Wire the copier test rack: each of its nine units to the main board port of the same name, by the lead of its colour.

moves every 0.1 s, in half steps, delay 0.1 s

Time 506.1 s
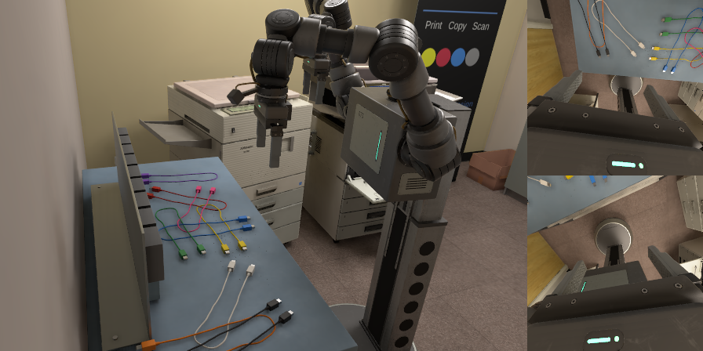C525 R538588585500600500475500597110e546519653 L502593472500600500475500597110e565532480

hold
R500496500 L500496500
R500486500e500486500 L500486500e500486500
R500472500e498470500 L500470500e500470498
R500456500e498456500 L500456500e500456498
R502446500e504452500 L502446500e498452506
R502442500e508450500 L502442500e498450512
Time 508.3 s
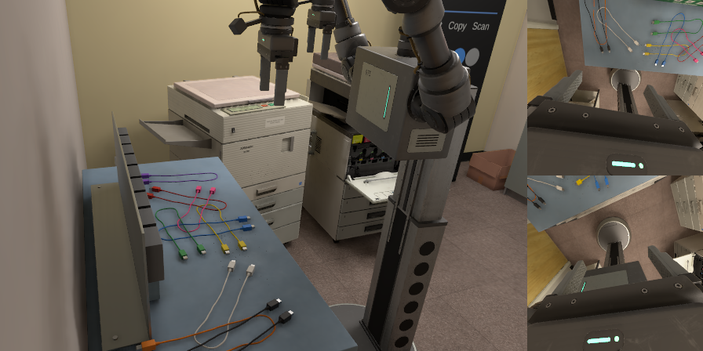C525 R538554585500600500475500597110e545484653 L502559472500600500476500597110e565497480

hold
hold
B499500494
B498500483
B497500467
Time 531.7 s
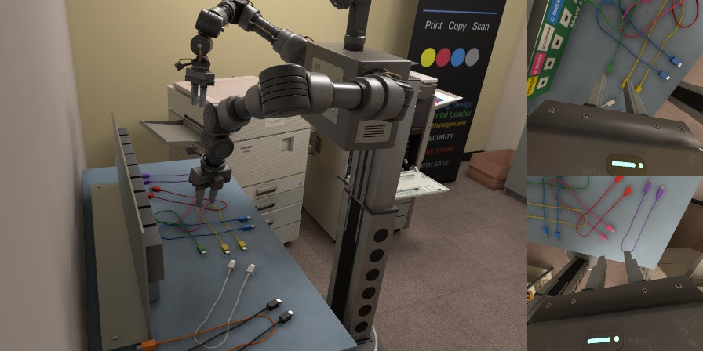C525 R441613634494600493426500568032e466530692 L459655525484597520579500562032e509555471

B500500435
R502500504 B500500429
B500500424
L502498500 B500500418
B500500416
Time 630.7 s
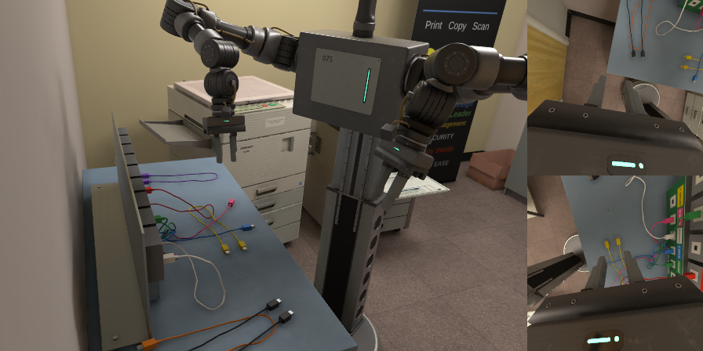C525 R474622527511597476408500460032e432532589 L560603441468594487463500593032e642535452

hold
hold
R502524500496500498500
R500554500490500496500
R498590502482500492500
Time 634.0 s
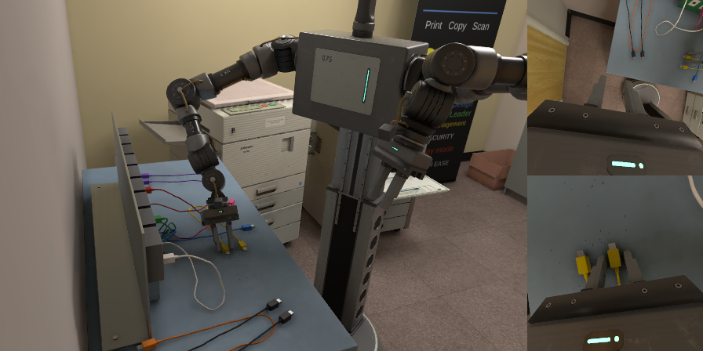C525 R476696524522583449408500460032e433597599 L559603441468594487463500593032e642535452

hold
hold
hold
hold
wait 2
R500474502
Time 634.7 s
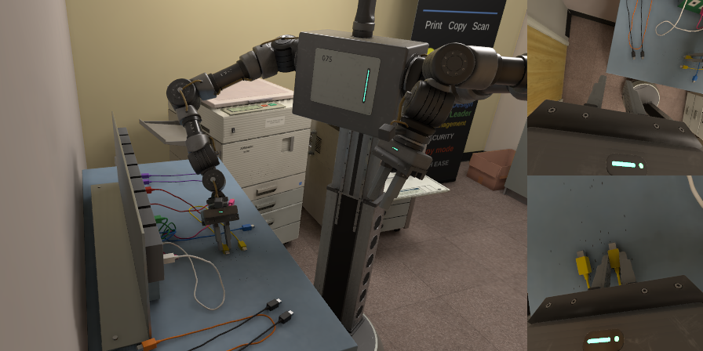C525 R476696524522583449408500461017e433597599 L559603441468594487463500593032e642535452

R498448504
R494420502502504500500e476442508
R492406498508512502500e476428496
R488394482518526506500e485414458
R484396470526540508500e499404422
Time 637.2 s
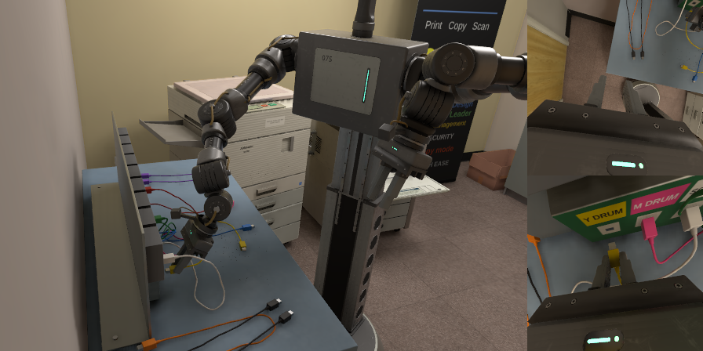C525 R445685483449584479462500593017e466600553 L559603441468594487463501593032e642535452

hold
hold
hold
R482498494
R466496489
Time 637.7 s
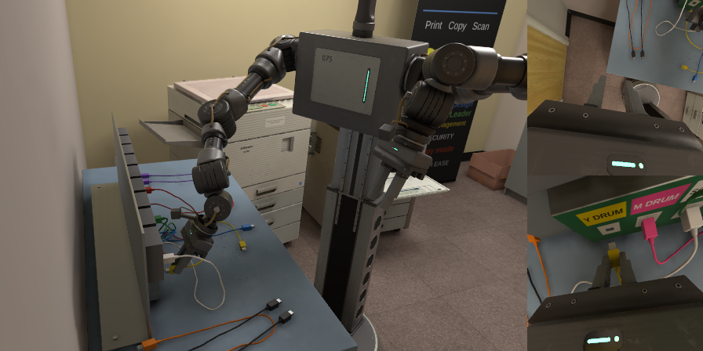C525 R444685482449584479462500593017e466600553 L559603441468594487463500593032e642535452

R466496487
R476498490
R480500492
R476498490498500502500
R472500488498500504500
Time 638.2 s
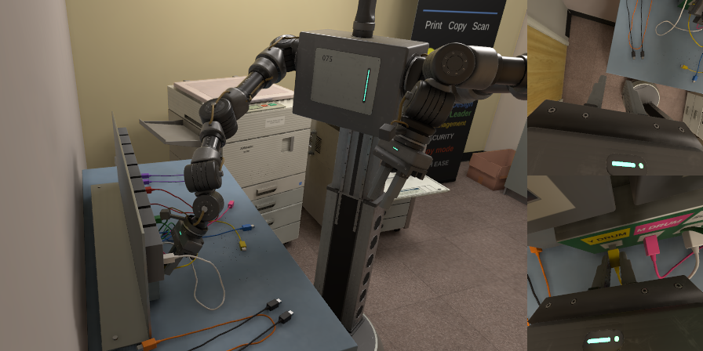C525 R438684480449584479462500593017e467599552 L560603442468594487463501593032e642535452

R470500488498500506500
R470500488
hold
hold
R482498492
R490500496498500502500
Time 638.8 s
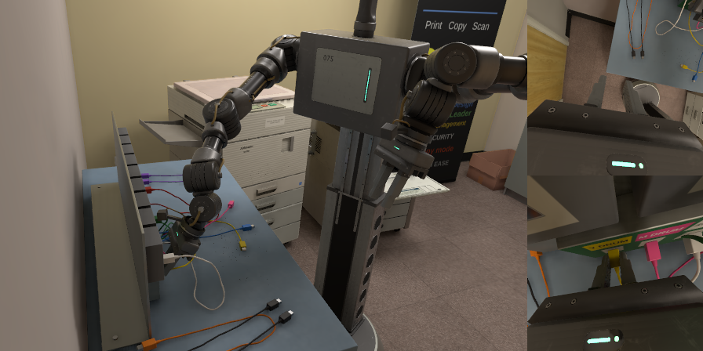C525 R437684480448583480462499593017e469599551 L560603442468594487463501593032e642535452

R500500500500500498500
R502500500
hold
hold
hold
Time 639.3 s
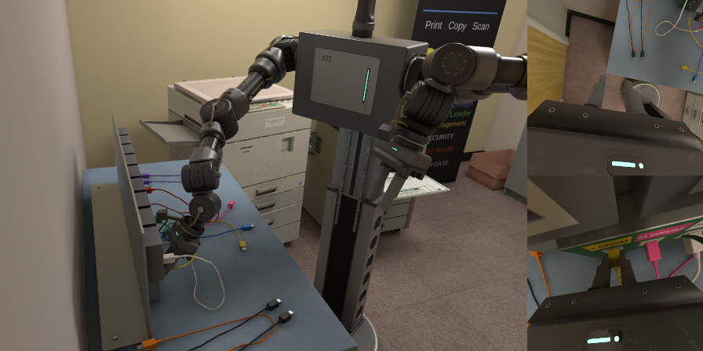C525 R437684479449584480463499593017e468599551 L559603441468594487463500593032e642535452

hold
R500500500500500500515
hold
hold
hold
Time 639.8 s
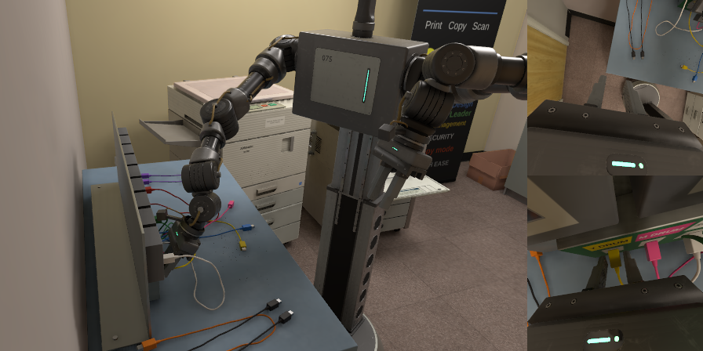C525 R437684479449584480463499593032e468599551 L559603441468594487463500593032e642535452

R510490504
R524472512
R540450521500490496500
R551434537502476492500e431472541
R553430549506458488500
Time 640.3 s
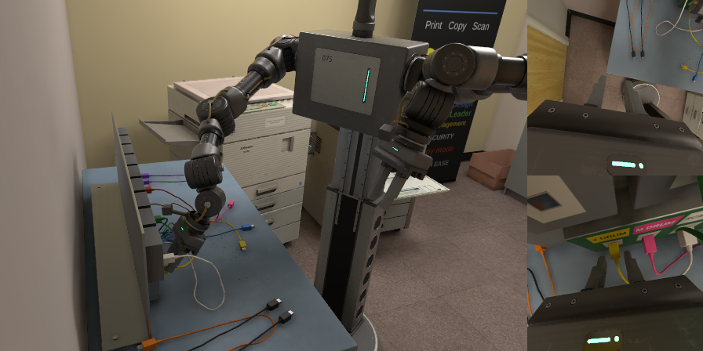C525 R443678482451584478458500591032e459596557 L559603441468594487463500593032e642535452

R545438557512444486500
R537446559516434484500
R535454557518432484500
R535456557520430484500
R535456557520428486500e453448545
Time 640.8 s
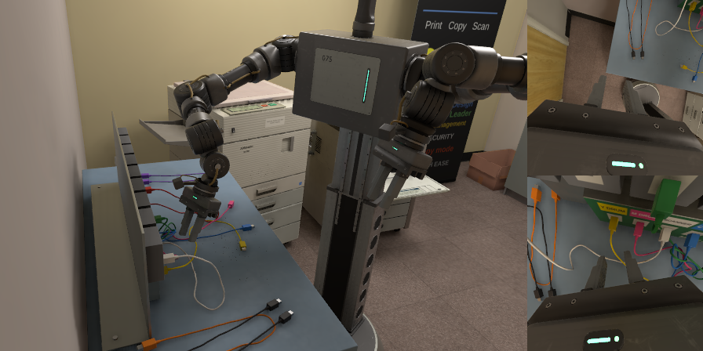C525 R452665494473591468423499564032e444589569 L559603441468594487463500593032e642535452

R535456557522428490500e459430533
R535460559522428494500e470422516
R535468559520426496500e478436514
R535476559518428498500e482444514
R535484561516428500500e488450508
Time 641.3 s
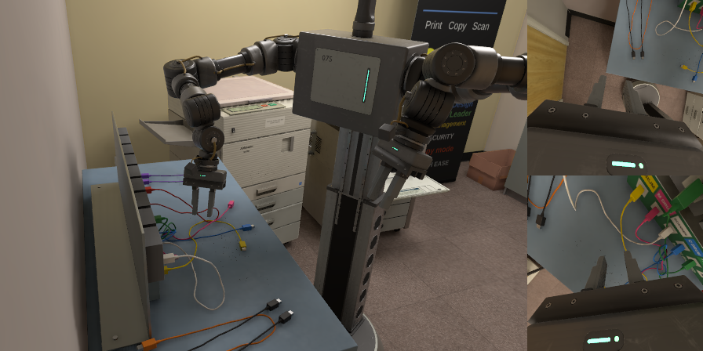C525 R462654510499597477400499501032e434572578 L559603441468594487463500593032e642535452

R535490561514426502500e490464510
R537498561510424502500e492478510
R535508559506426502500
R535516559504428500500
R535522561502426500500
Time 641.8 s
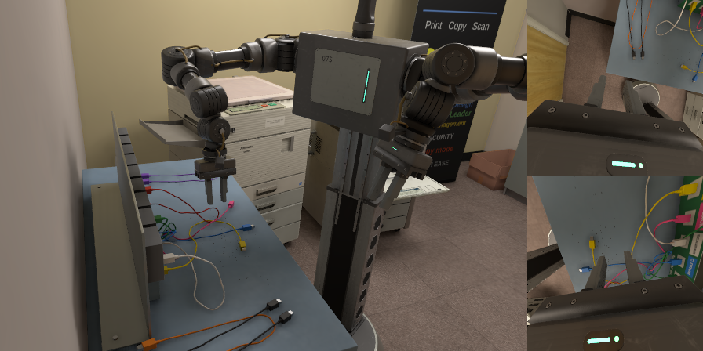C525 R471654525508599488419499442032e432567581 L559603441468594487463500593032e642535452

R535532561500426498500
R535540561498426496500
R535546559498428494500
R535550559498426494500
R535552559498426492500
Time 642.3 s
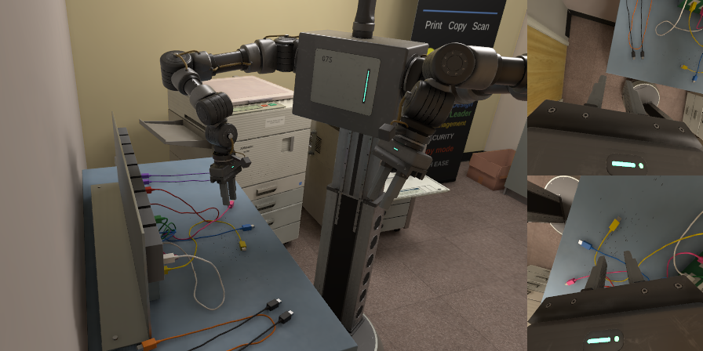C525 R480663540516599495469500405032e430574586 L559603441468594487463500593032e642535452

R535552559500426492500
R535556557500430492500
R533562553502434492500
R525566544502448494500
R514560526500468496500
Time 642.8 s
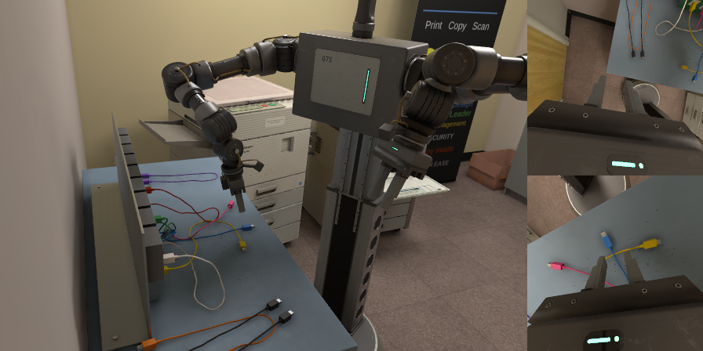C525 R487676553522597506524500403032e432583587 L559603441468594487463500593032e642535452

R506542510500486498500
R500520502
hold
hold
hold
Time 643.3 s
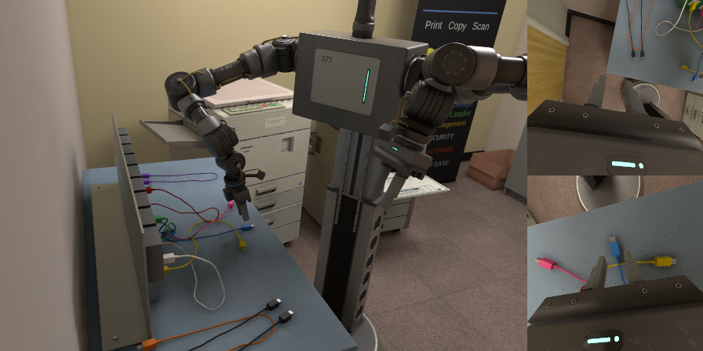C525 R489684556523597510538500408032e434589587 L559603441468594487463500593032e642535452

R504516502498500504500
R508534504498500506500
R508546506498500506500
R506544504
R502540502498500502500
R502532500
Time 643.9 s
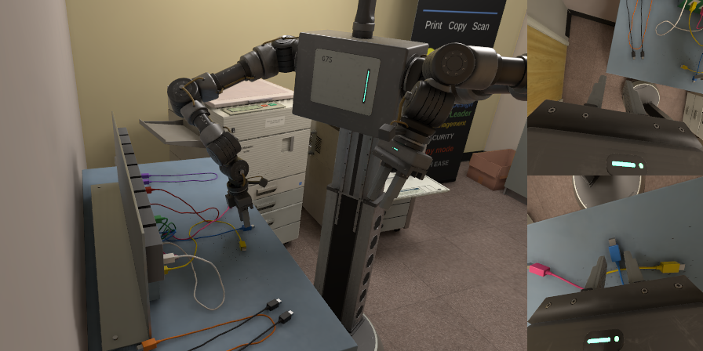C525 R491693557520598509538500408032e437595586 L559603441468594487463500593032e642535452

R500518500
hold
hold
R500500500500500500468
hold
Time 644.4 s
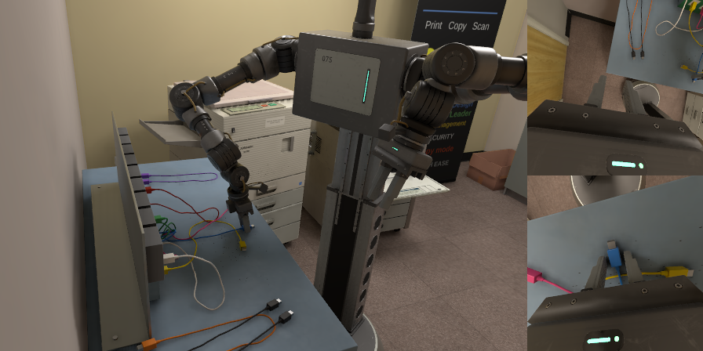C525 R491696557520598508538500408032e438597586 L559603441468594487463500593032e642535452

hold
hold
hold
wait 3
R498474498
R494446498500502500500e486462498
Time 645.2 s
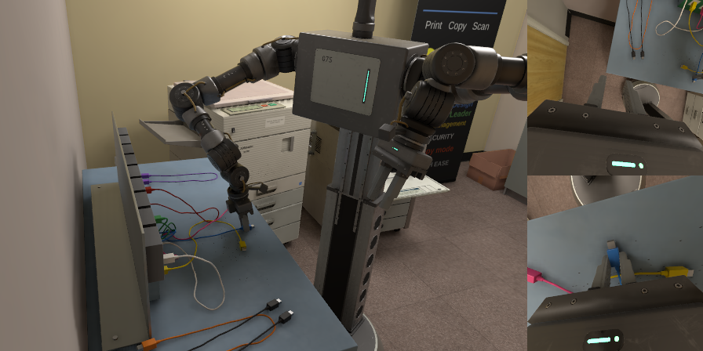C525 R491697557520598508538500408017e438597586 L559603441468594487463500593032e642535452

R484418498500510502500e474440506
R478408500500522502500e470434516
R466406503500540502500e465432535
R456414505500556504500e465438549
R452428507500564506500
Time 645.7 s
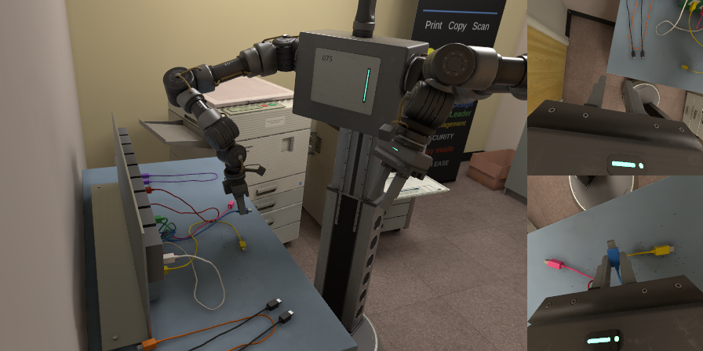C525 R485676557519598504519500402017e430581592 L560603441468594487463500593032e642535452

R450438509500568506500
R452446507500570506500
R452450509502572506500
R452452507504572506500
R450454509504572506500
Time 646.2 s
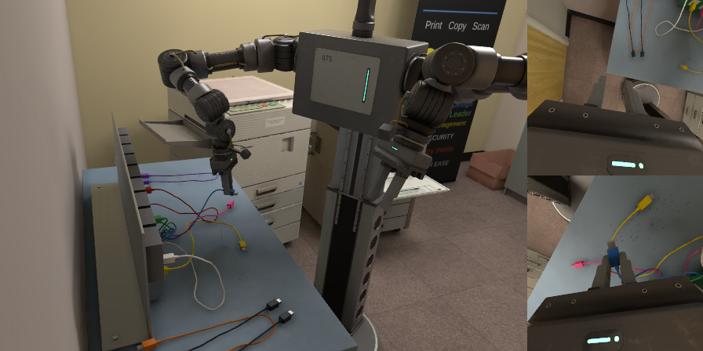C525 R473661559513599494460500408017e424571605 L559603441468594487463500593032e642535452

R452458507502570504500e491462534
R450462509502570502500
R450466509502570502500
R450470509502572502500
R452476509502570500500
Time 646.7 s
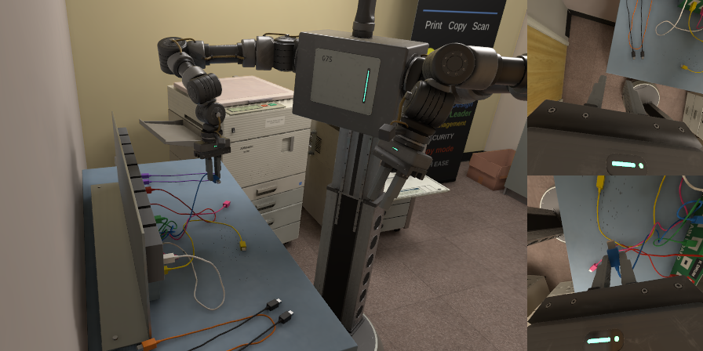C525 R460651561505599491415500447017e423563614 L559603441468594487463500593032e642535452

R452480507500570500500
R452484507498570500500
R450488509498572500500e499486532
R450494509498572500500
R450498509496572502500
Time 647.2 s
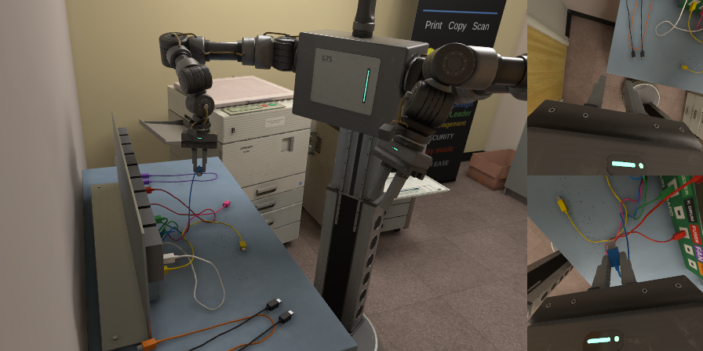C525 R448647563499599489400500506017e422560622 L559603441468594487463500593032e642535452

R450502509494572502500
R450504509494570502500
R450508507494570504500
R448510507494570504500
R446512503496568504500
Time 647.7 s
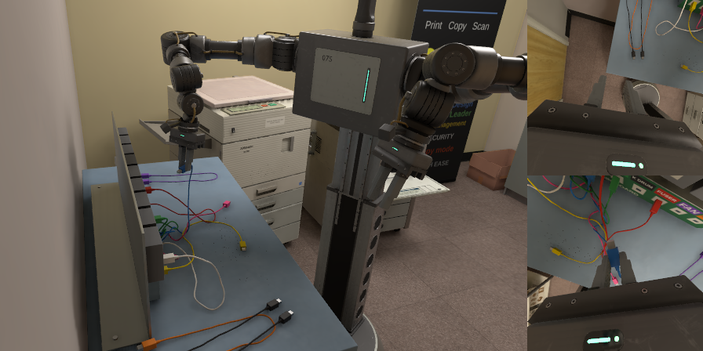C525 R436648565490599487422500563017e422562627 L559603441468594487463500593032e642535452

R440514501496564504500e500500494
R432522493498556506500
R424526485498546506500
R434528483498528504500
R450522483
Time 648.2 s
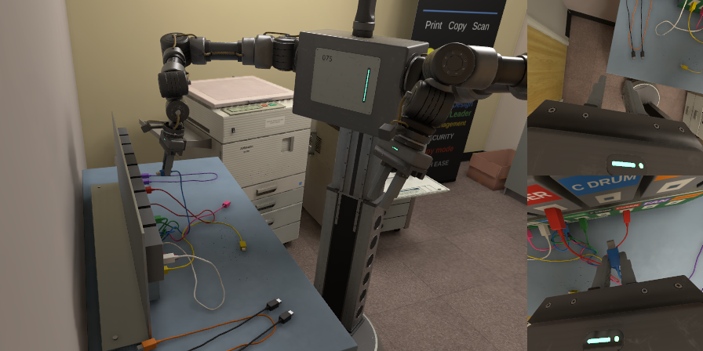C525 R421652564481598492458500591017e422563624 L559603441468594487463500593032e642535452

R474512488
hold
R500498500
R500500500500500500500
R500500500
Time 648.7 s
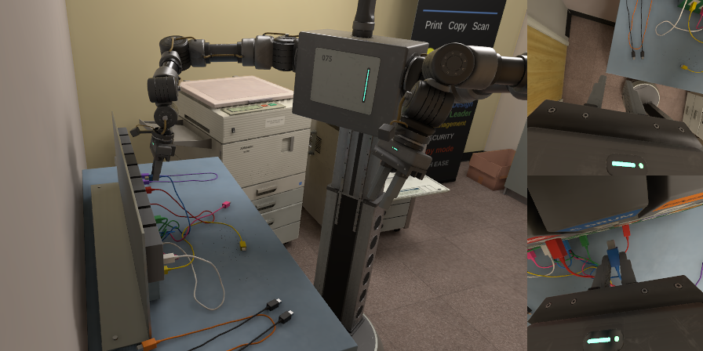C525 R414655561480598492463500593017e422565623 L559603441468594487463500593032e642535452

hold
hold
hold
hold
R484498494500500498500
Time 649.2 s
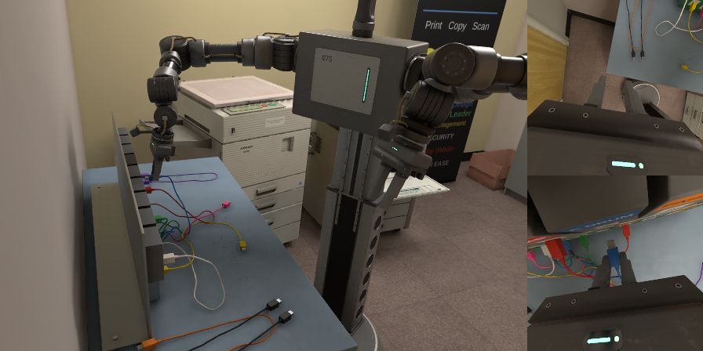C525 R414655561480598492463500593017e422565623 L559603441468594487463500593032e642535452

R470496488
R466496487
R476498490
R480500492
R480500492498500502500
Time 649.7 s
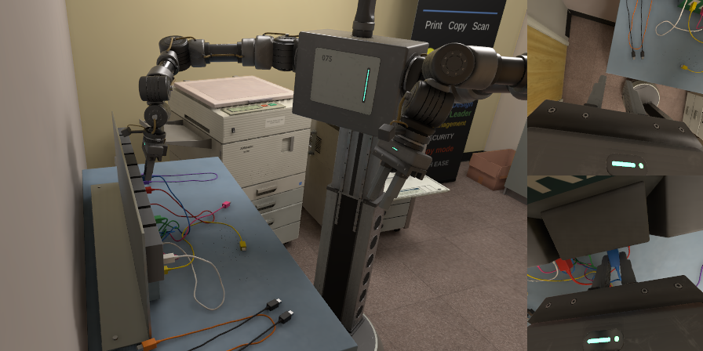C525 R408655559482598492463500593017e422565621 L559603441468594487463500593032e642535452

R472500490498500506500
R470500488498500508500
R470500488
hold
R476500490496502506500
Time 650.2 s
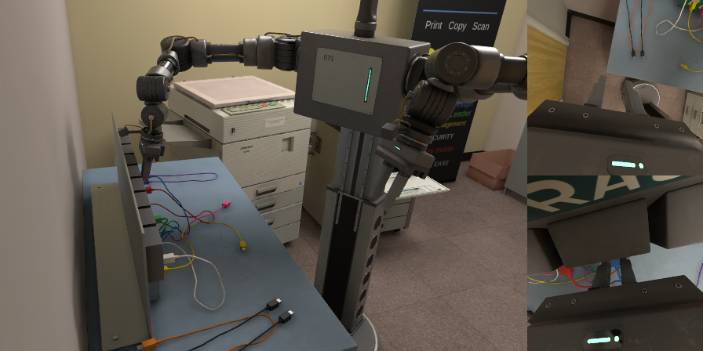C525 R406655558481598492462500592017e423565619 L560603442468594487463500593032e642535452

R482500492
R490500496498502502500
R500500500500502500500
R502500502
R502500502500500500500
hold
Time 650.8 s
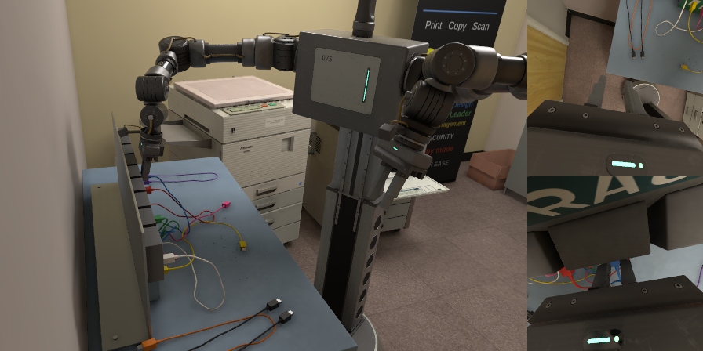C525 R406655558481598492463500593017e422565620 L559603441468594487463500593032e642535452

hold
hold
R502500500500500500515
hold
hold
hold
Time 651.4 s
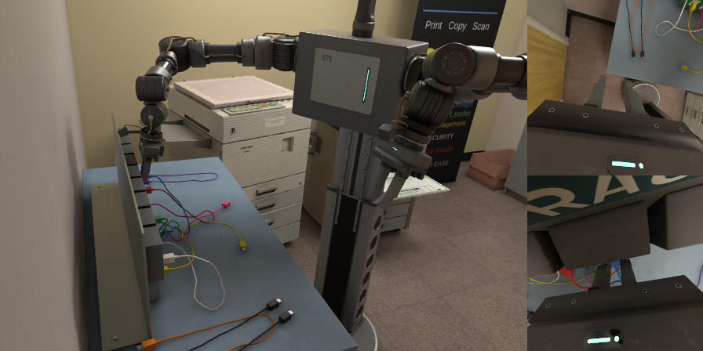C525 R406655558481598492463500593028e422565620 L559603441468594487463500593032e642535452

hold
hold
R504488502 L492504510500506498500
R514466506e498474510 L478510528502518494500
R532440509500494498500 L461520553504532490500
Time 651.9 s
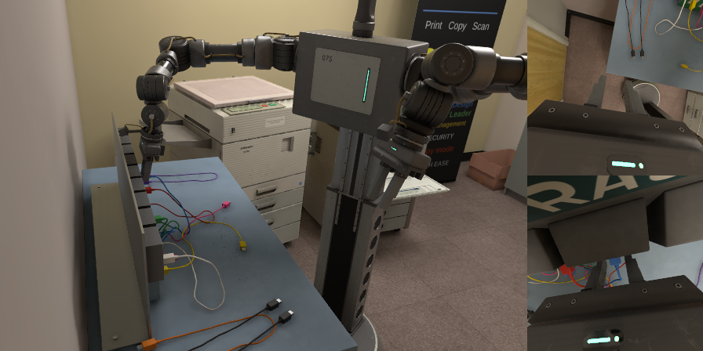C525 R408652559481598492463500593032e422563621 L558604443469594489467501594032e640534452

R552424513500486498500 L445528573504544486500
R574422513500474498500e502434522 L435534587504554482500
R596426512502462498500e504420512 L430536595502560480500
R608428510504450496500e508420500 L428536595500560482500
R612424502504440496500e510422496 L428538597498560486500
